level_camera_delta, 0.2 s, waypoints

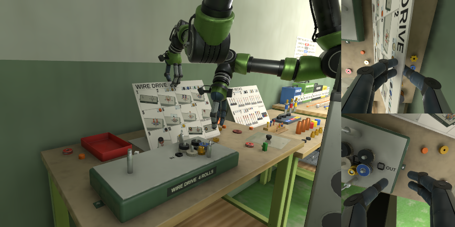R 180 222 768, 0 100 0, 47 0 88, 38, tips 0 -28 146, 12 27 147, -12 27 147. L 11 102 994, 0 100 0, -64 0 77, 1, tips 0 10 145, 12 -9 146, -12 -9 146. Base. Camera 360, 1 24 97, 100 -3 0

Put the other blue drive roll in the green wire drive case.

R501500499500500499500t500500500i500500500m500500500 L517488479500499501499t500487494i500510496m500510496 B500500500
